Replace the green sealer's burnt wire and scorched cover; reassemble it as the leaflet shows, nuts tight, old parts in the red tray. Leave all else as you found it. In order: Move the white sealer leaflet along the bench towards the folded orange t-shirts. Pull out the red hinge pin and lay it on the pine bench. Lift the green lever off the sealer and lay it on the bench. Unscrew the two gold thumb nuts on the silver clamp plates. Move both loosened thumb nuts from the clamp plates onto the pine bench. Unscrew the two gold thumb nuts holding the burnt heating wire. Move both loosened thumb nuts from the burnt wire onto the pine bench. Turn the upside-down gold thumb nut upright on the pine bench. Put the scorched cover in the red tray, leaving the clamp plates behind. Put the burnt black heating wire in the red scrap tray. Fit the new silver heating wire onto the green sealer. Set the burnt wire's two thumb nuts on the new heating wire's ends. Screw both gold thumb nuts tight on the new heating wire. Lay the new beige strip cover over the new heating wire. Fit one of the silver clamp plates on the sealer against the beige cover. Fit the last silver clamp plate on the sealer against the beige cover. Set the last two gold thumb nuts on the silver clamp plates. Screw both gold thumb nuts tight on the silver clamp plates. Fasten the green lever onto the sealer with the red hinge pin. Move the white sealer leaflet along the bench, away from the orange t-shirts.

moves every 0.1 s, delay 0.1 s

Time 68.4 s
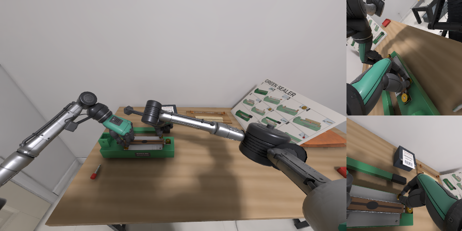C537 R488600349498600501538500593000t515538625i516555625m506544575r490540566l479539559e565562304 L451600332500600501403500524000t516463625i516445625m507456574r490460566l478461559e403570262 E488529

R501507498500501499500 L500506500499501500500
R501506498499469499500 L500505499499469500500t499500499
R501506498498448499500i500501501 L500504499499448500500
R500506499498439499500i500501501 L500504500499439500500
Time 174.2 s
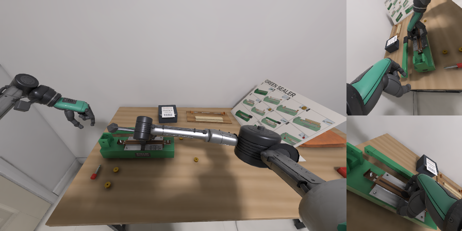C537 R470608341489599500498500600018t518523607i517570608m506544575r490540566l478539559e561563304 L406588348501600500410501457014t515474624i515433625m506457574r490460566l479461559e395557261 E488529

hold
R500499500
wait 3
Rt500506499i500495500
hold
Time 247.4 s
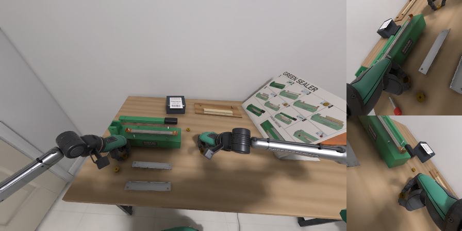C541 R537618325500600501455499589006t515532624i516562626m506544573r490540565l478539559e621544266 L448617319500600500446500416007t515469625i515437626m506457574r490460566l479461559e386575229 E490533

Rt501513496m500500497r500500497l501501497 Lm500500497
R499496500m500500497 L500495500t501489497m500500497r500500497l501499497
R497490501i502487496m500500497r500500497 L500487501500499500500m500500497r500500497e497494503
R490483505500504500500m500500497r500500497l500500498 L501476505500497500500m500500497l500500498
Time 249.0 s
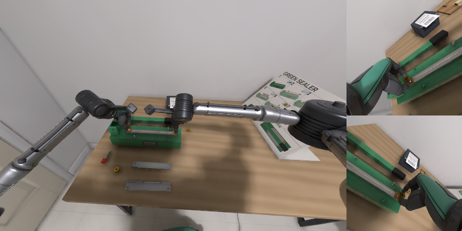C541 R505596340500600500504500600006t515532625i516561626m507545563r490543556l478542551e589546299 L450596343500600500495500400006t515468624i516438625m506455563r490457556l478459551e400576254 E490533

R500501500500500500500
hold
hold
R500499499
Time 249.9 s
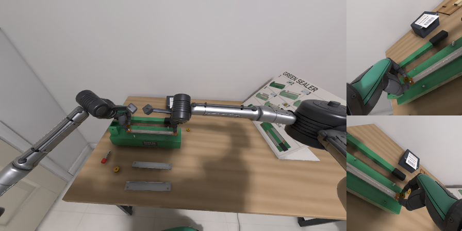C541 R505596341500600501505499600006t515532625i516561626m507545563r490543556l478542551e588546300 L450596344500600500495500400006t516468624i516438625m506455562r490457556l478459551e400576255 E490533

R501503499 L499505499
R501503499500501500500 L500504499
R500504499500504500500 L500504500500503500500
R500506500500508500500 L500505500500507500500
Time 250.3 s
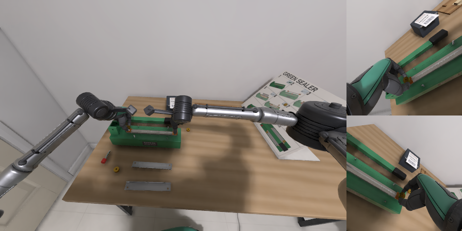C541 R505598340499600500505500600006t515532625i516561626m507545563r490543556l478542551e589547299 L450598343501600500495500400006t516468624i516438625m506455562r490457556l478459551e399577254 E490533

R500506500500511500500 L500505500501511500500
R500506500500512500500t503513496 L500504500501512500500
R500502499500508500500 L500502500500508500500
R500500499 L500500500500504499500
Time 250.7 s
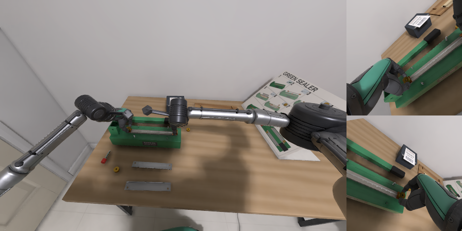C541 R505600340498600501519499598006t515532625i516561626m507545563r490543556l478542551e586549300 L450600344501600501482501402006t516468624i516438625m506455562r490457556l478459551e398577252 E490533

hold
hold
hold
R500500500500501500500
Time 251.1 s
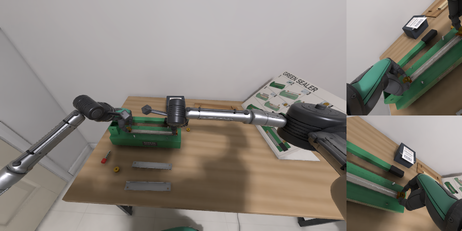C541 R505600340498600501522500598005t516533624i516562626m507545563r490543556l478542551e585549301 L450600344501600501478501402006t516468624i516438625m506455562r490457556l478459551e398576252 E490533

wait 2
Rt501512497
hold
Rt500509498i501490497 Lt500492498i501508498
Rt500503499i500497499 Lt500497499i500503499
Rt500500499i500501500 Lt500501500i500499500
Rt500499500i500501500 Lt500501500i500499500
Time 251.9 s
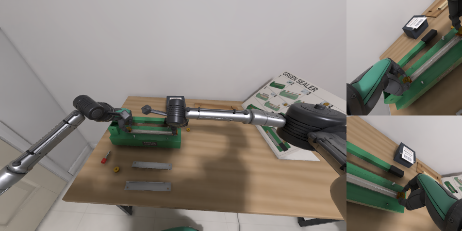C541 R505600340498600501523499597006t516532625i515562626m507545563r490543556l478542551e585549301 L450600344502600501478501402007t516468624i516438625m506455562r490457556l478459551e398576252 E490533

Rt500498500i500502500 Lt500502500i500498500
Rt501498500i500502500
Rt501496500i500504500
Rt500497500i500503500m500500502r500499502l500499501 Lt500501500m500500502r500501502l500500502
Rt499499500i500501500m500498504r500498504l500498504 Li500499500m500501505r500502504l500501503
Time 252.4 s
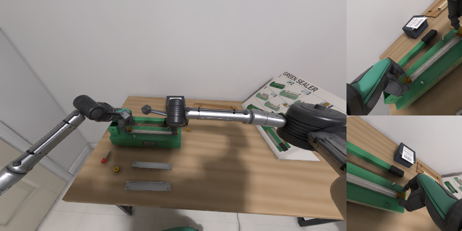C541 R505600340498600501523500597011t516529625i515566626m507545563r490543556l478542551e585549301 L450600344502600501478501402011t516471624i516436625m506455562r490457556l478459551e398576252 E490533

Rm500498507r500497505l500499503 Lm500503506r501503505
R500498499m500498505r500499506l501499505 L500498499t499501500m500501504r500501506l501502505
R500492499i500499499m500500506 L500492499m500500502l500500503
R500487500m500501504r500500504l500500503 L500487500i499500500m500500502r500500504l500500503
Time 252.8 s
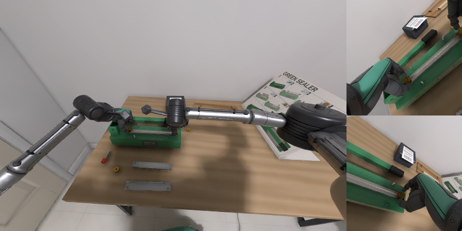C541 R505599340498600501523500597012t515528625i515567626m507542570r490540562l478540555e585549301 L450600344502600500478501402011t515472624i516435625m507457568r490460562l478461556e398576252 E490533

R500490500m499501504l500500502 L501490500m500500502l500500502
Rr500500502l500500502 L501496499m500500502r500500502
Lm500500502
Rr500500501 Lm500500502r500500501l501500501
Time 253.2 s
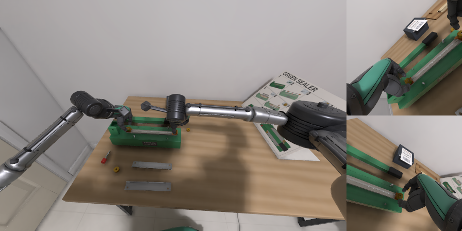C541 R505596340498600501523500597012t515528625i516566625m506543574r490541565l478540559e585548301 L450596343502600501478501402011t515472624i515434625m507457570r490459565l478461558e398575253 E490533

R500499500500496500500t500503500i500498500l501499501e503495499 L500500500500498501500t500498500i500503500m500500504
R500499500499475499500t500506500i500496500e519492492 L500500500499490501500t500496500i501505500
R500500500499454499500 L501499500499481501500t500496500
R501501500500443499500t500505500i500496500e539492478 L501500500500476501500t500496500i501505500
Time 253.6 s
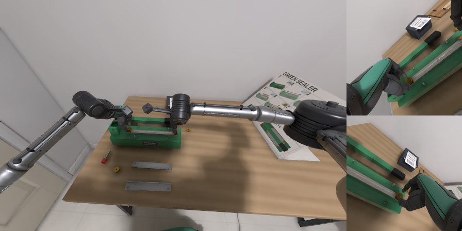C541 R505596340500600499490501599006t515532625i516564625m506543574r490540566l479539560e592546298 L450597343501600500492500400006t515469624i516438625m507457574r490460566l479461559e400576254 E490533

R501499500500442501500t500505500i500496500 L501499500500476501500t500496500i500505500
R501499500500446501500i500496500e525488484 L500500500500478500500t500496500i500505500
R501499500500451502500i500495500 L499501500500480500500t500496500
R500499501500454502500t500502499i500498499 L499500500500481500500t500499499i500503499e510501510
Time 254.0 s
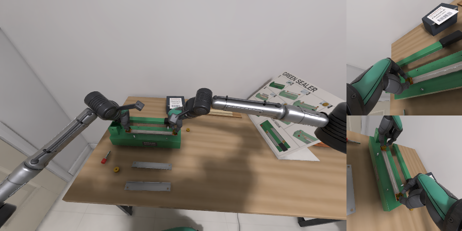C541 R505597340501600500429501570000t516537625i516560625m506543574r490540566l479539560e600543293 L450597344501600500521500402000t515465624i516443626m507457574r490460566l479461559e403578257 E490533

R500499501500455502500t501516495i502486495m500500498r500500498l500500499 L500499500500481501500t501486495i502515494m500500498r500500498l500500499
R500499501500455501500t499501500i500499500m501500500r499500500l500501500 L500500500500481501500t500499500i500500501m499500500r499500500l500500501
R500500500500452501500t501512495i502488496m500500499r500500499l500500499 L501500500500480500500t501489497i502510496m500500499r500500499l500500499
R500500500500447501500t500504498i501495498m500500497r500500497l501500497 L500500500500478500500t500497500i500503499m500500497r500500497l501500497
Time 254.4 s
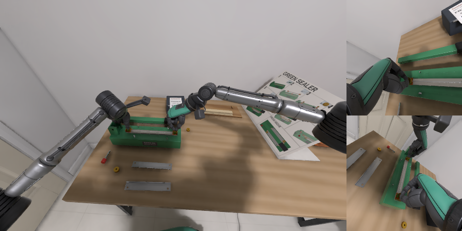C541 R505597340501600500400501504000t515542623i516554624m506543573r490540565l479539559e597544295 L450597343501600500550500413000t515460623i517448625m506457573r490460565l479461559e409579261 E490533

R500500500499443501500t500496501i500502501m500500501r500500501l500500501e461506522 L500501500500477500500t500502501i500496500m500499501r500500501l500500501
R499500500499441500500 L500501500499476501500i499495501l500500501
R499500500500450500500r500500502l500500502 L500502500499480501500r500500502
R499505499500472500500 L500505500500489500500m500500501l500500501
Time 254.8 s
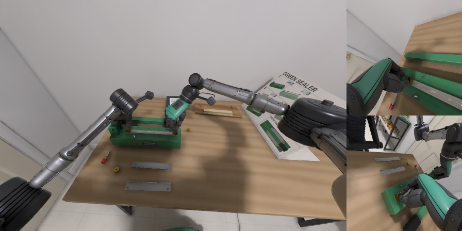C541 R505597340499600500427500432000t515539624i516556625m506543574r490540566l479539560e581547303 L450598343500600499575499434000t515462624i516444625m506456574r490460566l479461559e417580266 E490533

R500507499500503499500 L500506500500508500500
R501505499500534498500e530499488 L501506499499534500500i500499501e471498482
R502503500500553499500e545496480 L501506499499553500500t500495498i500503499m500500499e458495473
R501502501500558500500i499501501 L501506498499559500500t501487496i502511496m500500497r500500497l501500498e458493471
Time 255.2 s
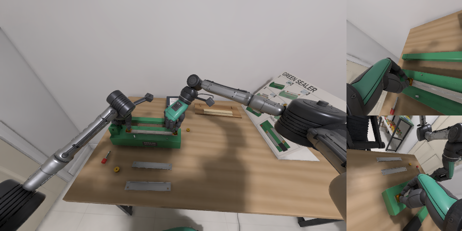C541 R505598341501600501413501451000t514538624i517555625m506543574r490540566l479539559e583547302 L450598344500600500555500416000t515462624i516445625m506456574r490460566l478461560e412580264 E490533

R501503501500556500500 L501506498499557500500t500501501i500499501m500501500r500500501l501500500e465491475
R501503501500551501500 L501506499499552499500i500499501m500500501r500500501
R501503501500548501500 L500506499499548499500l500500501
R501503501500546500500 L500506499499546499500
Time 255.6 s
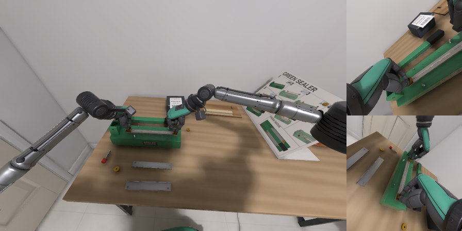C541 R505598341500600500403500524000t515538624i516556626m506543574r490540566l479539559e599543294 L450597344500600500481500402000t515462625i516445626m506457574r490460566l479461560e399575255 E490533

R501503500500546500500e503513495 L500506499499547500500
R500503500500548500500i500500499e496530498 L500506499499548500500i500499500
R501503501500554500500 L500507500499553500500
R501503501500559499500 L500507500499559500500i500499500
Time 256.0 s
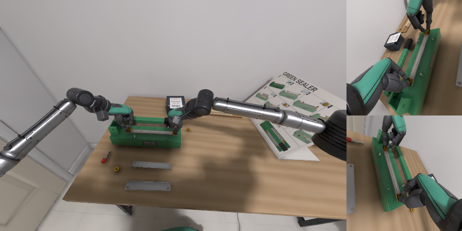C541 R505598340500600500439500579000t515538624i516558626m506543574r490540566l479539559e601547292 L450597344499600500424500435000t515462625i516444626m506456574r490460566l479461560e396571256 E490533

R500503501500562499500i500498499 L499506499499562499500
R500503501500562499500i500497500e453511523 L499506499499561499500i500498500
R500499500500543499500 L499502500499543499500
R500496499t500505499i500496499 L500498500500518500500
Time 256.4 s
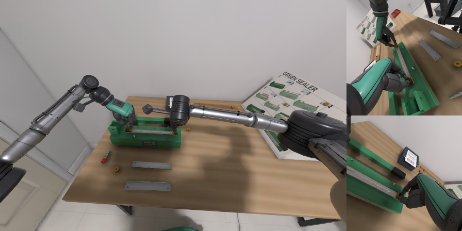C541 R505598341499600500519500598000t515538624i516557626m506543574r490540566l479539559e587554299 L450598344501600500401501513000t515462625i516444625m506456574r490460566l479461560e406565270 E490533

R501496499500485499500t499500500i500499500 L500497499500485501500t499500500
R500496499500457500500t500499500 L500498499500457501500t499501499
R501498499500442501500 L499499498501442500500i500501500
R501499499501438501500 L500498499501439500500
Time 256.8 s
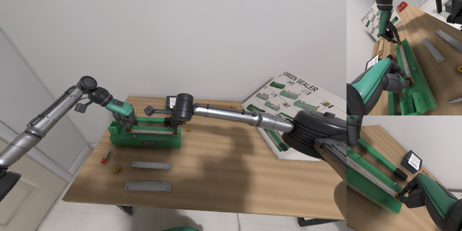C541 R505597340501600499488501599000t515539624i516556626m506543574r490540566l479539559e589553298 L450597343499600499402499482000t515462624i516443625m506456574r490460566l479461560e405566267 E490533

R501499500501442502500 L501499500501442499500
R500498501500447502500 L501500500501447499500
R500498502500449502500 L501500500501450499500
R500498502500450502500 L501500500501451500500
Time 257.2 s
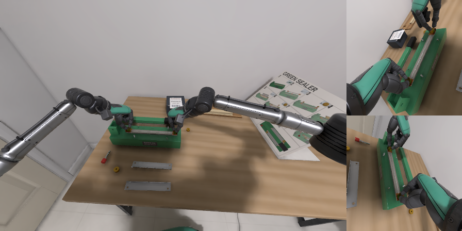C541 R505597340501600499420502560000t515538624i516556626m506543574r490540566l479539559e601550291 L450597344500600499445499416000t515463624i516444625m506456574r490460566l479461560e395571255 E490533

R500499501500450502500 L501500500501451500500
R500500501500447501500 L500500500500448501500
R500499501500444501500 L500500501500443501500
R499499500500441501500e457502524 L500499501500440501500
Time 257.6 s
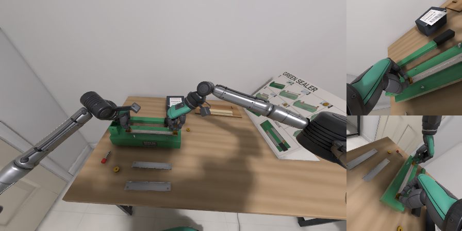C541 R505597340501600500401501489000t515538624i516556626m506543574r490540566l479539559e596551294 L450597344501600500516499401000t515463624i516444625m506456574r490460566l479461560e399575256 E490533

R499500500499440501500 L500500500500440501500
R499502500499455500500 L501502499500456501500
R500506499 L501506499
R500506499500513499500 L500506499499512501500e489498495
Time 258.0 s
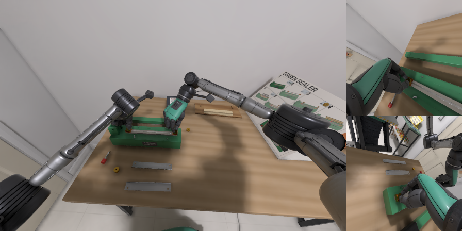C541 R505598340500600500432499427000t515538624i516556626m506543574r490540566l479539559e578552303 L450598344501600501577500436000t515463624i516445625m506456574r490460566l479461560e415579266 E490533

R501503499501541499500e537501485 L501506499499541501500t500499501
R501503500500557499500 L501506499498557501500i500499501
R501503501500560500500i500502500 L501505498498561500500
R501503501500557500500 L500505499499558499500
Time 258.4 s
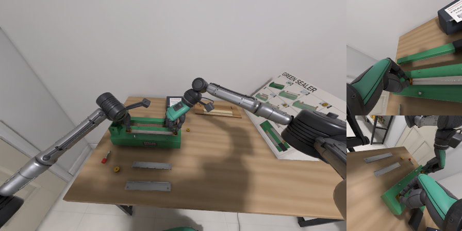C541 R505598341501600500403501476000t515538624i516555626m506543574r490540566l479539559e589553298 L450598345499600500529501404000t515462624i516444626m506456574r490460566l479461560e405576261 E490533

R501503501500553500500 L500505499499553499500t500501500
R500503500500550501500 L500505499499550500500
R500503500500550501500e506514491 L500505499499550500500
R500503500500551500500e496529494 L500505500499551499500t499502500
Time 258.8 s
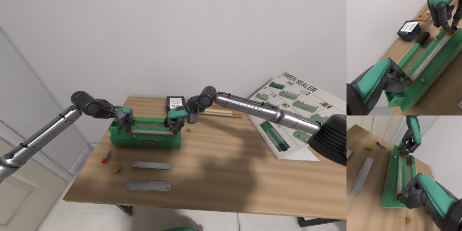C541 R505598341500600500412500548000t515538624i516557626m506543574r490540566l479539559e601550291 L450598344499600500456500410000t515461624i516444626m506456574r490460566l479461560e395572254 E490533

R500503500500555499500 L500505500499555499500
R500503501500559499500i500499500 L499505500499559499500
R500503501500562499500e462514519 L499505500499562500500
R501503501500563500500i500498499e454512521 L500505500499563500500
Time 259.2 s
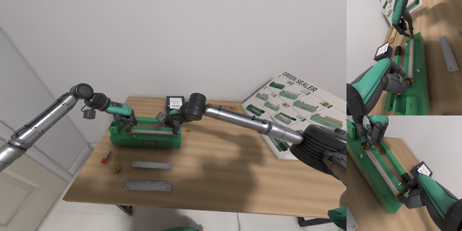C541 R505598341500600499484500599000t515538624i516558626m506543574r490540566l479539559e591561294 L450598344500600501402500479000t515463624i516444626m506456574r490460566l479461560e401567265 E490533

R501501500501548499500 L500503499499548499500
R501497500501524499500i500498499 L499499499499524499500t500499500
R500495499500492499500i499498500 L499497499500492500500i500499500
R500496499500462500500 L500498499500462501500
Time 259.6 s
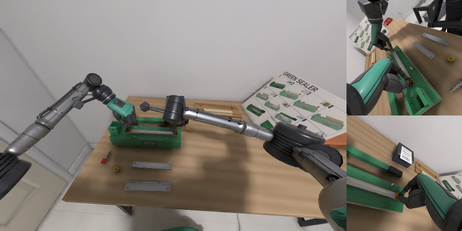C541 R505597340499600500525500597000t515538624i516556625m506543574r490540566l479539559e582563297 L450597343501600500402501520000t515463624i516444626m506456574r490460566l479461560e409562272 E490533

R500497499500444500500 L500498498500444500500
R501498499500439501500i500501500 L500498499501439500500
R500499500500440501500i500501500 L500499500501441499500
R500499501500444502500 L501499500501445499500
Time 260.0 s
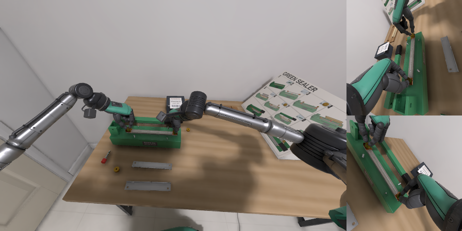C541 R505597340502600499441502581000t515538624i516556625m506543574r490540566l479539559e598558291 L450597344499600499422499437000t515462624i516444626m506456574r490460566l479461560e396569257 E490533

R500499501500447502500 L501500500501447499500
R501499501500449502500 L501500500501448500500
R500499501500449502500 L501500500500448500500
R500499501500445502500 L501500500500445500500
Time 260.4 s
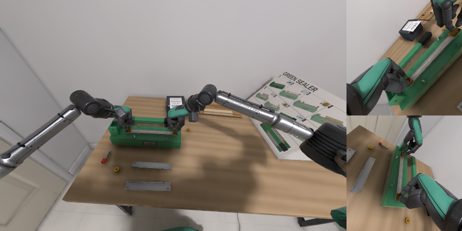C541 R505597340502600500404501529000t515538624i516556625m506543574r490540566l479539559e599556290 L450597344500600500477500403000t515462624i516444626m506456574r490460566l479461560e394571254 E490533

R499499500499441501500 L501500501500441500500
R499499500499438501500 L500500501500439501500
R499499500499439501500e450490526 L500499501500440501500e543505533
R499500500499458500500 L501499499500458502500
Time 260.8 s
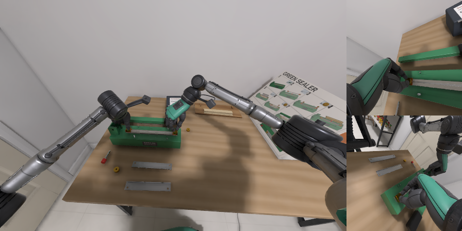C541 R505597340500600500421500439000t515538624i516556625m506543574r490540566l479539559e581556300 L450597344502600501565499424000t515462624i516444626m506456574r490460566l479461560e410576264 E490533

R500499500500481499500 L501499499499481502500
hold
hold
R500503500 L500504499
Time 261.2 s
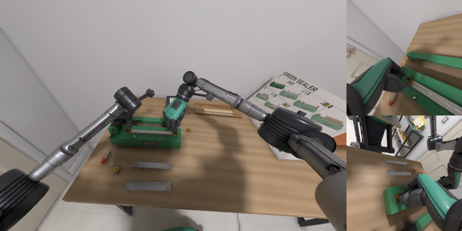C541 R505597340500600500433500426000t515538624i516556625m506543574r490540566l479539559e576555303 L450597344500600500577500436000t515462624i516444626m506456574r490460566l479461560e414576268 E490533

R500507500500505500500 L499508500500504500500
R500506500500525500500 L499507500500524500500
R501503501500547500500e543503481 L501506499499547500500
R501503501500560500500 L501505498499560500500
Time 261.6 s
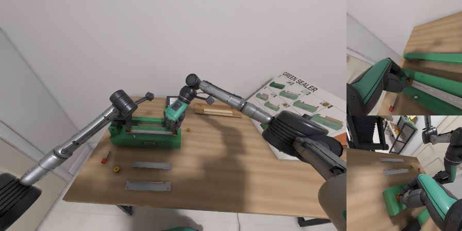C541 R505598340500600500417500444000t515538624i516555625m506543574r490540566l479539559e580556301 L450598344500600501561501421000t515462624i516444625m506456574r490460566l479461560e411576266 E490533

R501503501500562500500 L501505499499562499500
R500503501500559500500 L500505499499559499500
R500503501500555500500 L500505499499555499500t500501500
R500503500500553500500e511511487 L500505499499554499500i500501500
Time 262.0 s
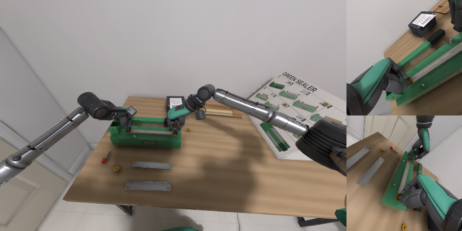C541 R505598341501600500403501525000t515538624i516556625m506543574r490540566l479539559e597555292 L450598344499600500481500402000t515461624i516443626m506456574r490460566l479461560e396572255 E490533

R501503500500554500500e499526490 L500505499499555499500t500502501
R501503500500558500500 L499505500499557500500t500501500
R501503501500561499500 L499505500499560500500
R501503501501562499500i500498500 L499506500499562499500
